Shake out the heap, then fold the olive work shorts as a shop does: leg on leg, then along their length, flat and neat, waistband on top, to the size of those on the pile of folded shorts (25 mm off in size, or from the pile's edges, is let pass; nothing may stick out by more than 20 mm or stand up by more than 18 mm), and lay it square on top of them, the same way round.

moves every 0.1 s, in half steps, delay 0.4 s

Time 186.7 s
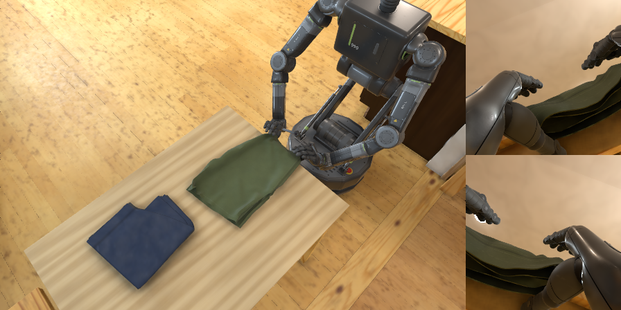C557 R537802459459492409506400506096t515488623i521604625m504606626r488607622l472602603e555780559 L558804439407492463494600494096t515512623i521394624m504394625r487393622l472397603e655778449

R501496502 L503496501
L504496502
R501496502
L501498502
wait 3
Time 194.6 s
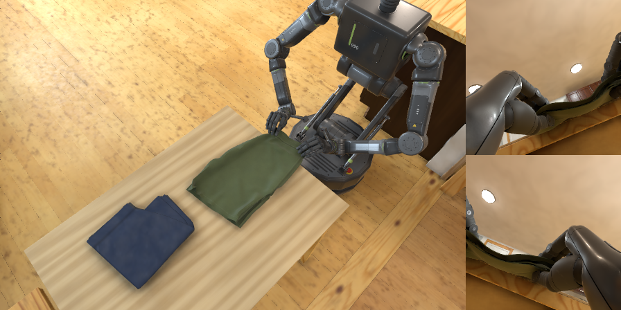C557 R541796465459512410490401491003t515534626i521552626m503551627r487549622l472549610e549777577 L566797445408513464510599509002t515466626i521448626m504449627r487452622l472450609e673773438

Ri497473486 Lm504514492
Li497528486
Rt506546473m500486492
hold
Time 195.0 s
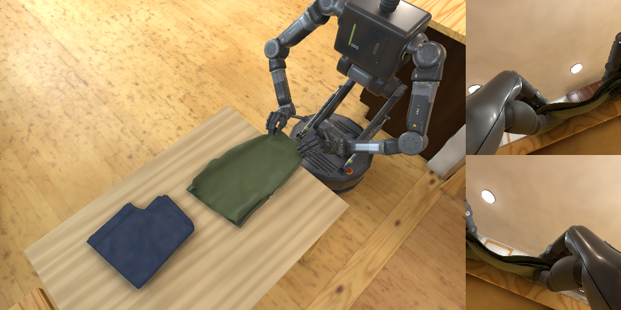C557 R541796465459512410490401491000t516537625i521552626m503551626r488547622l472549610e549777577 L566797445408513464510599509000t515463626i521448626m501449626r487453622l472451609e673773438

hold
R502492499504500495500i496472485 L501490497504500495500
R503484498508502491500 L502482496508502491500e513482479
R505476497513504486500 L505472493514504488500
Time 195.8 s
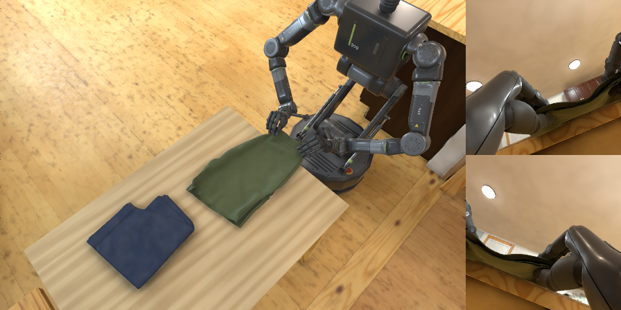C557 R542794464459520411484402486000t516538625i522552626m505551626r488547622l472549610e548776579 L566795444408520466516598514000t515463626i521448626m502448626r487453622l472451609e675771434

R510464497517504481500 L506462490517504481500
R510466497517504481500 L508462491517504481500t507450471
R511466496515502482500 L509464492515504482500
R511462496513502483500 L508464491515504482500
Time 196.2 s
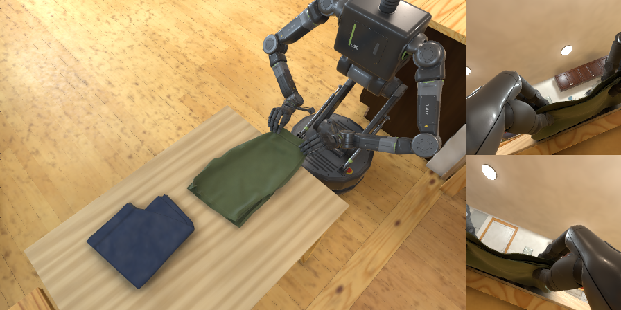C557 R543788464460535415471407476000t516537625i522552626m505551626r488547622l472549610e546774583 L568789442411535471528593525000t515463626i521448626m502449626r487453622l472451609e682764429

R511462496513504483500 L508462491513504483500
R513462495513504483500 L511462491513502483500e517454477
R513460495515504482500 L513460490513502483500
R514460497515504482500 L513460490515504482500
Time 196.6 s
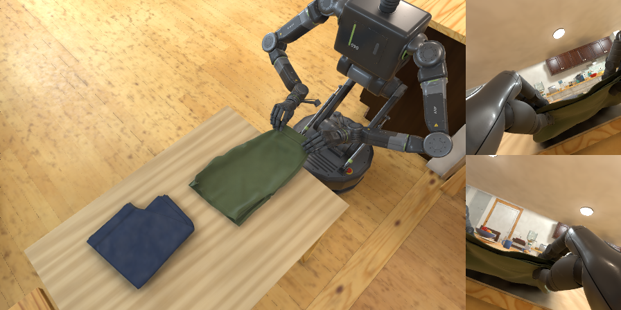C557 R545782463464549421459415466000t516538625i522552626m505551626r488547622l472549610e545773583 L569782440416549479541585534000t515463626i521448626m502449626r487453622l472451609e687757424

R514460497515504482500e482488469 L512462493515504482500
R514462497513502483500e483486466 L512462493513504483500
R512460498513502483500e484486463 L510462494512504481500
R512462500513502483500e488488463 L510460494512502481500
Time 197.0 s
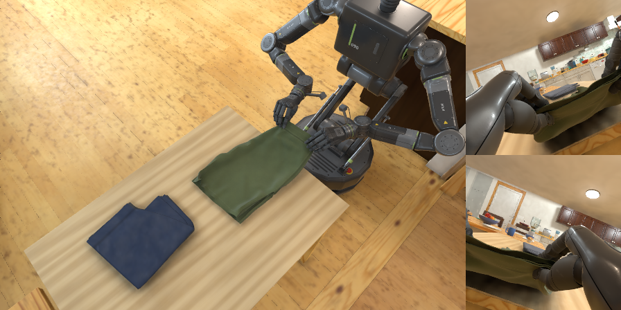C557 R548775462468561427448425459000t516538625i522552626m505551626r488547622l472549610e544772579 L572775439422561486552575541000t515463626i521448626m502449626r487453622l472451609e690748420

R513460502513502483500e490488462 L511462499513502483500
R513462502512502484500e490486462 L512462498512500484500
R513460502512502484500e492484461 L513462499512500484500
R513462502512502484500e493484460 L512464500511500482500
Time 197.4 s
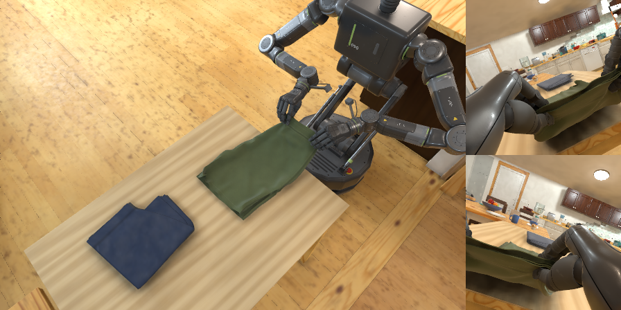C557 R551768461475571434439436454000t516538625i522552626m505551626r488547622l472549610e540769572 L574768437430571494561564546000t515463626i521448626m502449626r487453622l472451609e692738416

R514462504512502484500e492482458 L513462502512502481500
R512462505513502483500 L513462502513502483500
R512462505512500484500 L512462505512502484500
R509468504509500488500 L510470506508502486500
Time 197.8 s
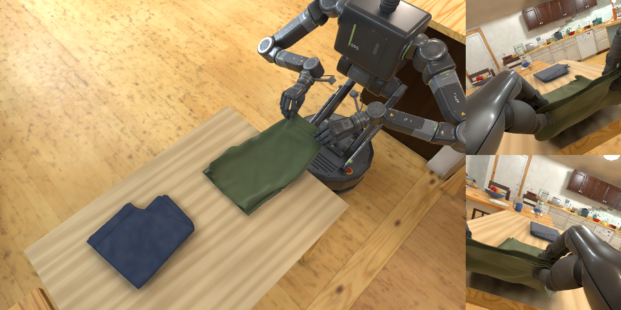C557 R554761461483579441432448449000t516538625i522552626m505551626r488547622l472549610e539767564 L577761437439579501568553551000t515463626i521449626m502449626r487453622l472451609e693729414

R507476505506500490500 L507476505506500490500
L505486504504500495500
R502494503502500499500
L501498502t507451471
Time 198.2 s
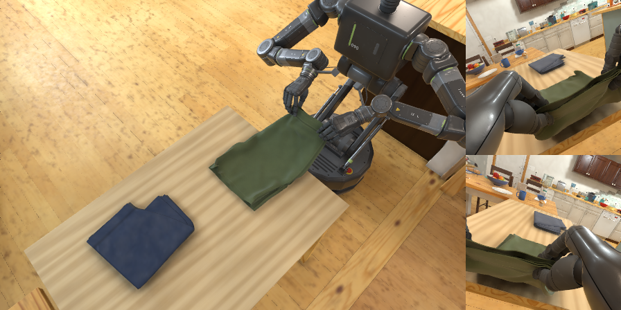C557 R557755462492585447426459446000t516538625i522552626m505551626r488547622l472549610e538763556 L579755438448585508574540554000t515463626i521449626m502449626r487453622l472451609e694721413

hold
R500496504
hold
hold
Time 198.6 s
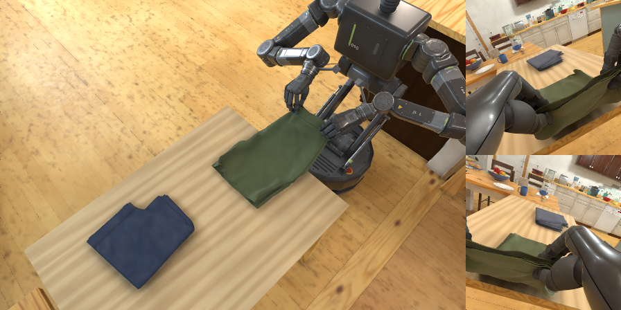C557 R557753462493586449425462445000t516537625i522552626m505551625r488547622l472549610e538763554 L580753438449586510575538555000t515463626i521449626m502449626r487453622l472451609e694719413

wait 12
R503488505502500496500 L503488505502500496500
R505478509505500493500 L507478508503500494500
R507466512506500490500 L509466511506500490500
R509462516507500489500 L510462513507500489500
R509460516507500489500 L510460513507500489500
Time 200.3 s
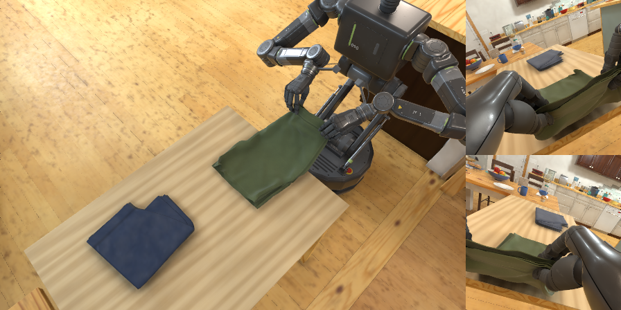C557 R557753462494586449425462445000t516538625i522552626m505551625r488547622l472549610e537762554 L580753438450586510575538555000t515463626i521449626m502449626r487453622l472451609e694719413

R510462513509500488500 L510462513507500489500
R507462512509500488500 L508462514507500489500e495466499
R508462514508500491500 L508464514507500489500
R508464514507500492500e486462476 L508464514507500489500
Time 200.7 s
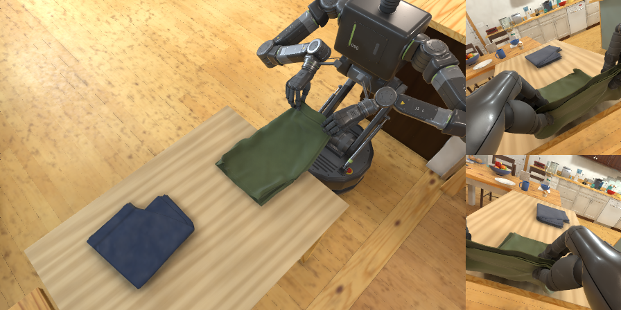C557 R559747464500588453423470444000t516538625i522552626m505551625r488547622l472549610e537759548 L581747440455588514577530556000t515463626i521449626m502449626r487453622l472451609e693714412

R508466514507500492500e477454481 L509466511507500489500
R505466513506500490500e477448488 L507466512506500490500
R507466512506500490500e479450491 L507466512506500490500
R506472510507500492500e483456494 L506472510505500493500
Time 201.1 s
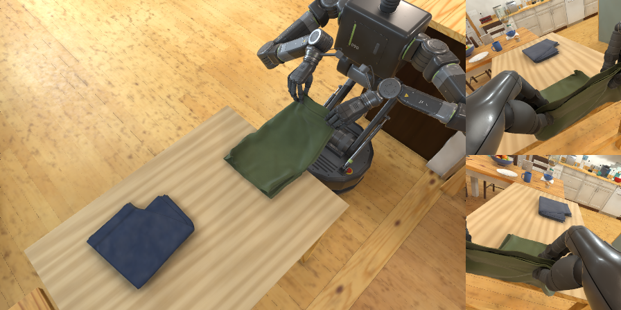C557 R561740466506591459421479442000t516538625i522552626m505551625r488547622l472549610e536754542 L583740443462590519579521558000t515463626i521449626m502449626r487453622l472451609e692708412

R503480510e486468496 L505482509503500494500
R501488506502500496500e493484499 L503490505
hold
hold
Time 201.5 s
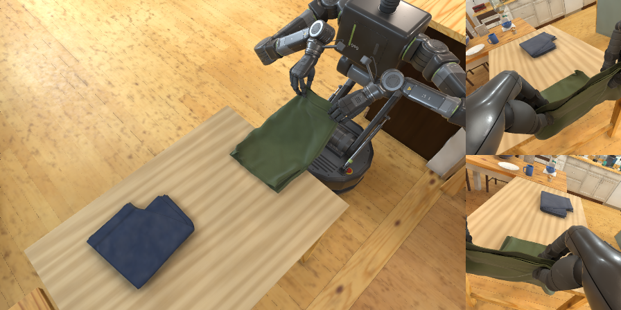C557 R563734468512592462420487442000t516538625i522552626m505551625r488547622l472549610e532744540 L585734445468592523580513559000t515463626i521449626m502449626r487453622l472451609e691704412

hold
hold
hold
hold
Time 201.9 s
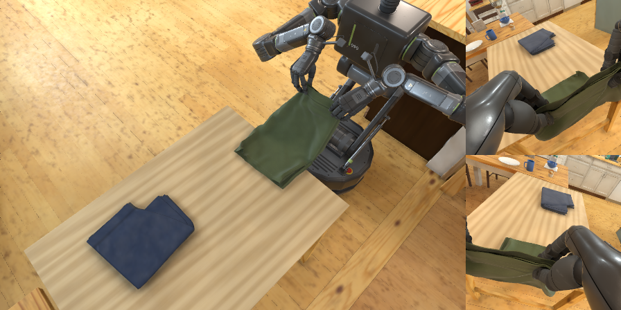C557 R563732469514592464420490441000t516538625i522552626m505551625r488547622l472549610e531742540 L586733445470592524580510559000t515463626i521449626m502449626r487453622l472451609e690703412

hold
R505494504498502501500e497490499 L505494501498502501500
R511492503e495482496 L509492500
R515490503498502504500e493476492 L513490499498502504500
R517490502498502504500e495476491 L515490498498504504500
R515490503e496474493 L513490499
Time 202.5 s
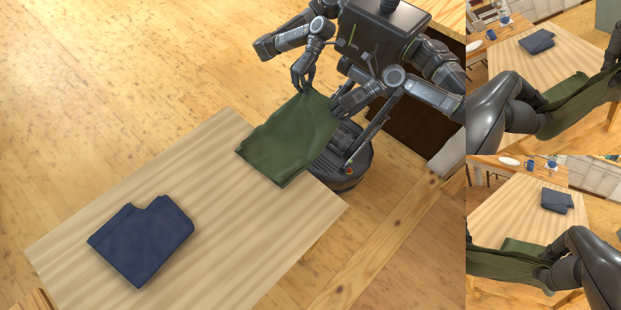C557 R564732469513592463419489442000t516538625i522552626m505551625r488547622l472549610e531741540 L586732445470592524581511558000t515463626i521449626m502449626r487453622l472451609e690703412

R511490503498502501500e497478495 L511490499498502501500
R505494504e498486497
hold
L499498503500500500500
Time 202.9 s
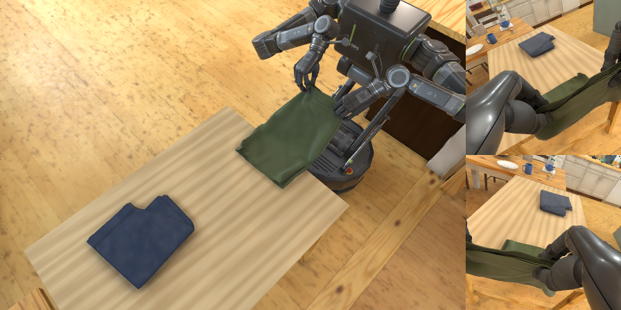C557 R567731469511592462419486443000t516538625i522552626m505551625r488547622l472549610e530737539 L588731444468592524581513557000t515463626i521449626m502449626r487453622l472451609e694704413

hold
L502498503
hold
hold
B501500500
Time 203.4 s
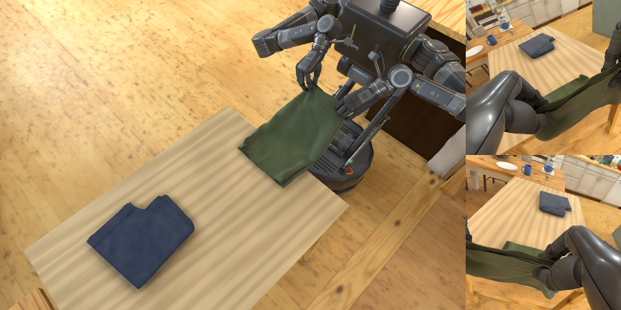C557 R567730469511592462419486444000t516538625i522552626m505551625r488547622l472549610e529735538 L589731444468592524581514556000t515463626i521449626m502449626r487453622l472451609e695704413

B509500500
B522501500
B536501500
B546502500
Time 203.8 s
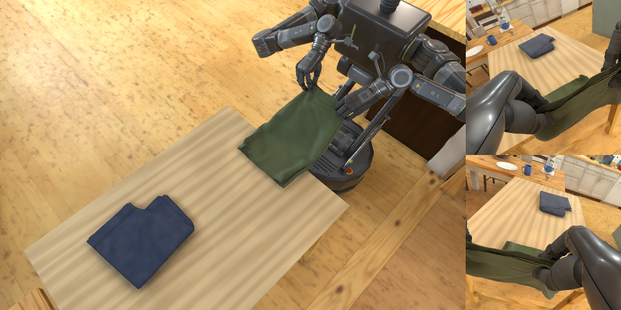C557 R567730469511592462419486444000t516538625i522552626m505551625r488547622l472549610e529735538 L589731444468592523581514556000t515463626i521449626m502449626r487453622l472451609e695704413

B553502500
B555502500
B552501500
B543501500
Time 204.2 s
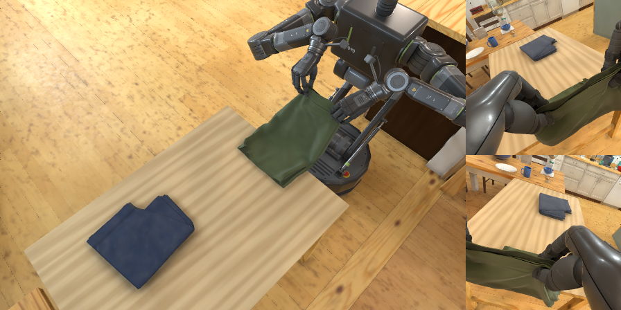C557 R558730460511592462419486444000t516537625i522552626m505551625r488547622l472549610e520735529 L580730435468592523581514556000t515463626i521449626m502449626r487453622l472451609e686704404

R505494509 B532501500
B518501500
hold
hold
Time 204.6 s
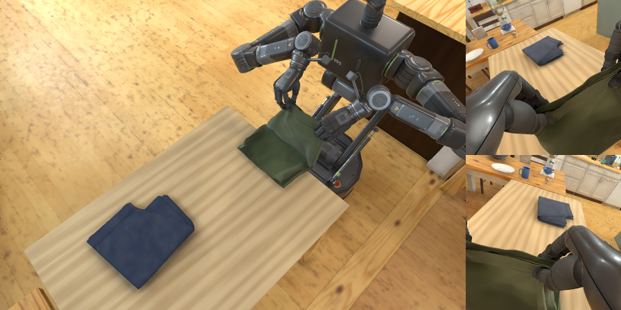C557 R542731444511592462419486444000t516538625i522552626m505550625r488547622l472549610e505735514 L564731419468592524581514556000t515463626i521449626m502449626r487453622l472451609e671704389

hold
hold
hold
hold
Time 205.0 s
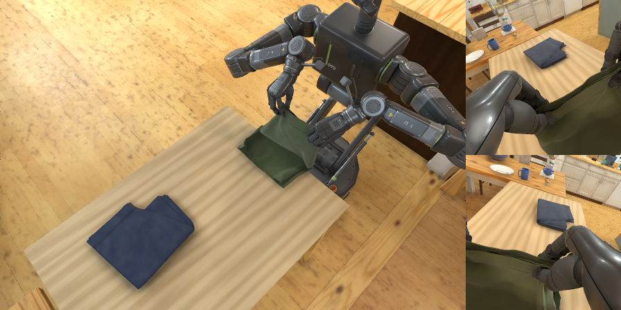C557 R540730441511592462419486444000t516538625i522552626m505550625r488547622l472549610e502735510 L562730417468592523581514556000t515463626i521449626m502449626r487453622l472451609e668704386

hold
hold
hold
hold
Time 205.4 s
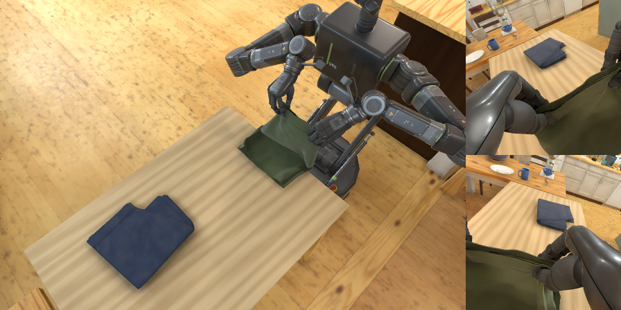C557 R540731441511592462419486444000t516537625i522552626m505550625r488547622l472549610e502735510 L561731416468592524581514556000t515463626i521449626m502449626r487453622l472451609e668704386

R499498503 L499498503
hold
hold
hold
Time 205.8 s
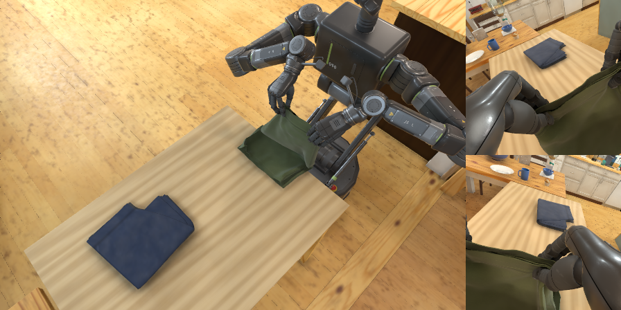C557 R540730441511592462419486444000t516537625i522552626m505550625r488547622l472549610e502735510 L562731416468592523581514556000t515463626i521449626m502449626r487453622l472451609e668704386

R496504500501500497500e495498507 L497504499501500497500
R488514495503500494500e491498517 L491512496503500494500
R481524490508498491500e485494527 L483522491507498489500
R477528488509498488500e484490532 L480528489507498489500
R473532485509498488500e484490532 L476532486509498488500
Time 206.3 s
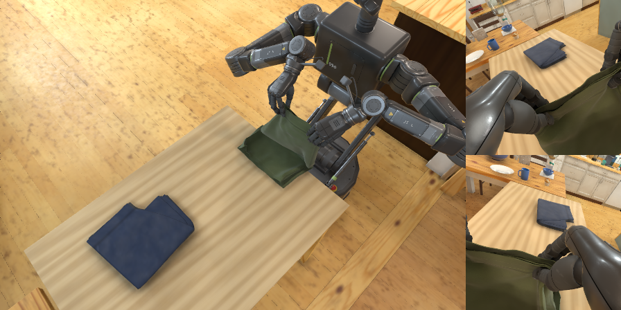C557 R540731441511592462419486444000t516537625i522552626m505550625r488547622l472549610e502735511 L562731416468592524582513556000t515463626i521449626m502449626r487453622l472451609e668704386

R473534485508498486500e488502528 L476534486509498488500
R472534484508498486500 L476534486509498488500
R472536484508498486500 L477534483506498487500
R471536482509498488500 L473536481508498486500
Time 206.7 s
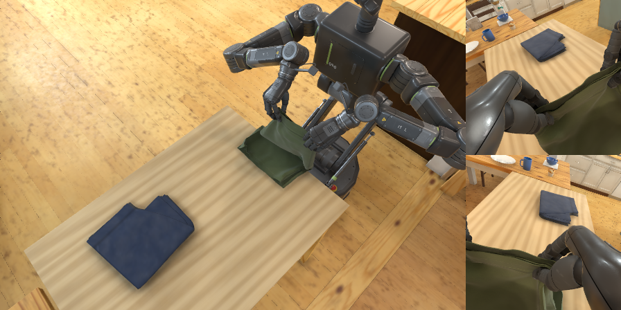C557 R535737438518593468418496442000t516537625i522552626m505550625r488547622l472549610e499733516 L558737414475593529582504558000t515463626i521449626m502449626r487453622l472451609e663705385

R471538482509500488500 L473538481508500486500
R469540481510500485500 L472540479510500485500
R468542479510500485500 L469542478510500485500
R466542476510500485500 L468544477510500485500
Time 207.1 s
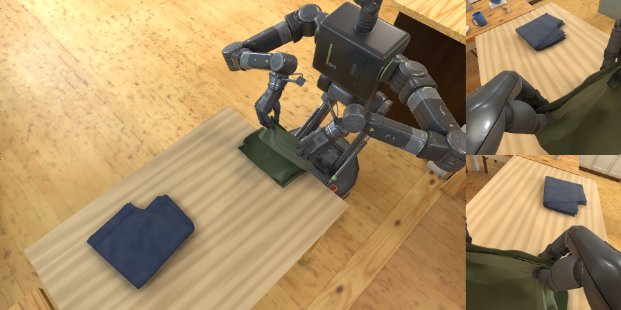C557 R530745434527593474419507441000t516537625i522552626m505550625r488547622l472549610e498737519 L553745410484592534581493559000t515463626i521449626m502449626r487453622l472451609e656707383

R468542477510500485500 L468542477509500488500
R473536481507500489500 L475536480507500489500
R481526488505500493500 L482526485505498493500e471504502
R490514494502500496500 L492512493502498496500
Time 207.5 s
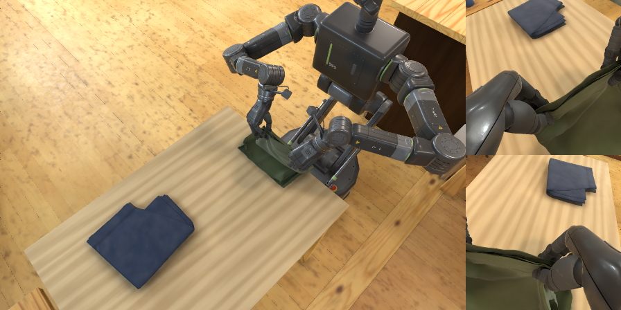C557 R524753430537591481421520442000t516537625i522552626m505550625r488547622l472549610e500740520 L547753406493591541579480557000t515463626i521449626m502449626r487453622l472451609e647710383

R496502500 L496500498
L501498502499500498500
hold
hold
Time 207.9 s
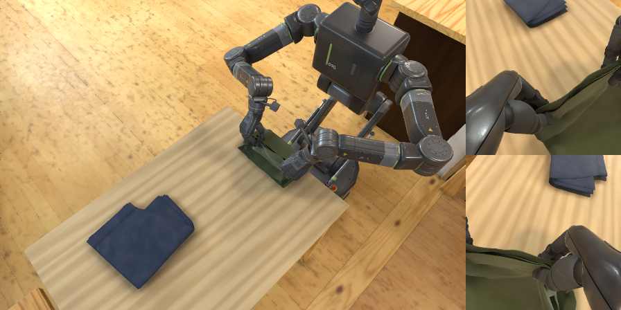C557 R520760426543589485422527443000t516537625i522552626m505550625r488547622l472549610e501742519 L542760403498589545578473557000t515463626i521449626m502449626r487453622l472451609e642711383

R495508496502500496500 L497508495502500496500
R492520491505500493500 L491520489504500495500
R487532485507500489500 L488532484507500492500
R485536481507500489500 L486538480507500489500
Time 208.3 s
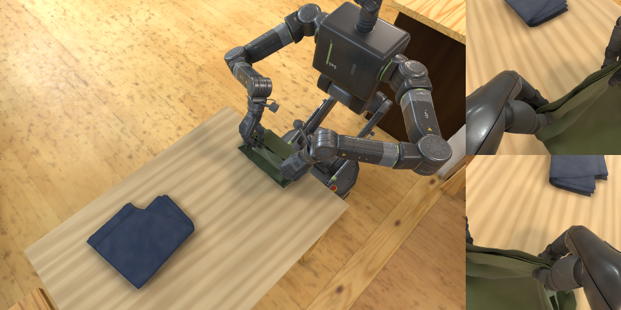C557 R520760426542589485422527443000t517537625i522552626m505550625r488547622l472549610e501742519 L542760403499589545577472557000t515463626i521449626m502449626r487453622l472451609e641711383

R485540481509500488500 L486540480508500486500
R486542483509500488500 L487540482508500486500
R488542484508500486500 L488540484509500488500
R488542484508500486500 L490542483509500488500
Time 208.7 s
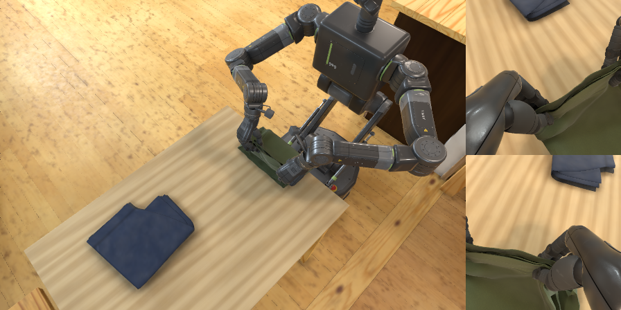C557 R518765423548587489424535445000t517537625i522552626m505550625r488547622l472549610e502743516 L540766399504587549576465555000t515463626i521449626m502449626r487453622l472451609e637714384

R488540484509500488500 L490540483509500488500
R489538485509500488500 L490540483509500488500
R490538487507500489500 L491540484506500487500
R492540486507500489500 L492538486506500487500
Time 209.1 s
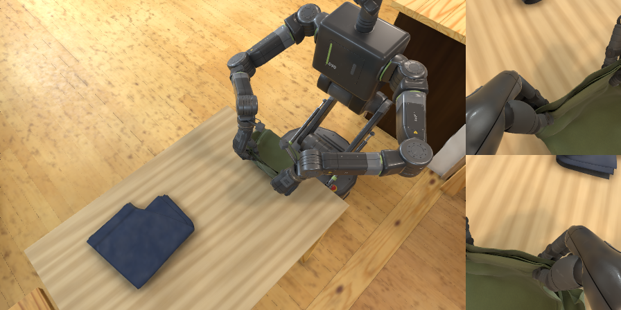C557 R515774420556583494428545447000t517537625i522552626m505550625r488547622l472549610e505745512 L538774396511583555572455553000t515463626i521449626m502449626r487453622l472451609e630718386

R493540488507500489500 L495538487507500489500e459514517
R493536488507500489500 L495536487507500489500
R495528491507502492500 L497528490506500490500
R497520495506502494500 L499520494505500493500
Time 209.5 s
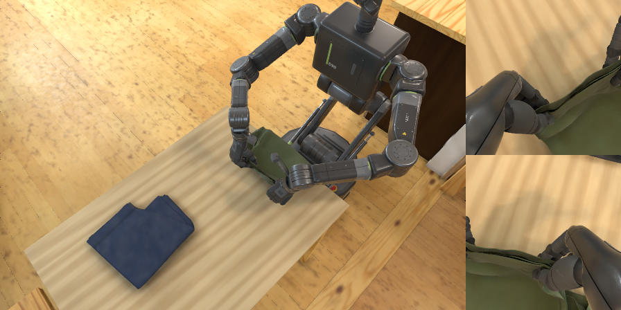C557 R513783416563578499432554450000t517537625i522552626m505550625r488547622l472549610e508746507 L536783392519578560568446549000t515463626i521449626m502449626r487453622l472451609e622723388

R499510498502500496500 L501510497
hold
R499498503
hold
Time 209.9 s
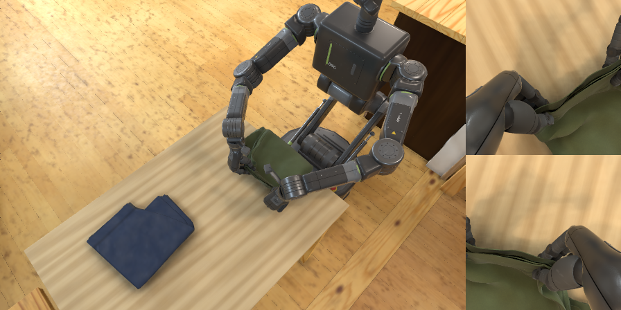C557 R513789414568573503436561454000t517537625i522552626m505550625r488547622l472549610e512746502 L535789390524573564564439546000t515463626i521449626m502449626r487453622l472451609e615725392

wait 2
L501498502
R497498502 L500498500
R495500499 L496500498
R491500496 L494502494
R490502494 L492504493
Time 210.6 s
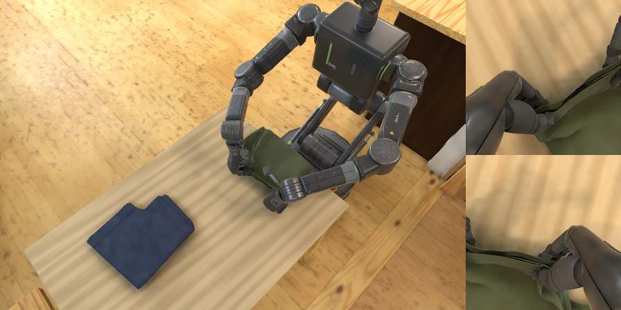C557 R513790414568573503436562453000t517537625i522552626m505550625r488547622l472549610e512746502 L535790390524573564564438546000t515463626i521449626m502449626r487453622l472451609e614726392

R491502496 L494502494
R493500499 L495500496
R496498500 L499498498
hold
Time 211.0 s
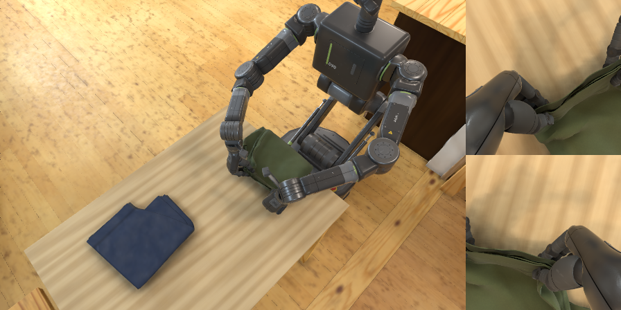C557 R511790413568573503436562454000t517537625i522552626m505550625r488547622l472549610e513745500 L534790389524573564564438546000t515463626i521449626m502449626r487453622l472451609e612727393

L503498501
hold
hold
Rt504542477i496476488m500490495r500502500l500502500 Lt506456475i497523488m503511494r500498500l500498500
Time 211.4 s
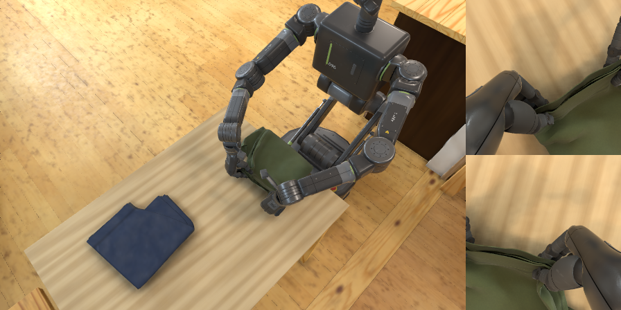C557 R510791412568573503436562453000t517537625i522552626m505550625r488547622l472549610e513745499 L533791388524573564564438546000t515463626i521449626m502449626r487453622l472451609e611727394

Rt501522490i498491496m499502499r500508500l498509501 Lt503476489i499508496m501499498r500491500l499493501
Rt499497498i499511500m500513500r499518500l498517501 Lt501503498i499489499m500487500r500482500l499483501
Rt498487499i499516500m500518501r500519500l500517500 Lt499514499i499483500m498487499r500481500l500481500
Rt498483500i499519499m501518501 Lt499517499i499482499m500484499
Ri499512498m501510500r501508500l501507499 Lt499514500i500488499m500491500r500493500l501493499
Rt500495500i500503499m501503500r500503500l501505499 Lt500505500i500498499m500496500l501497499
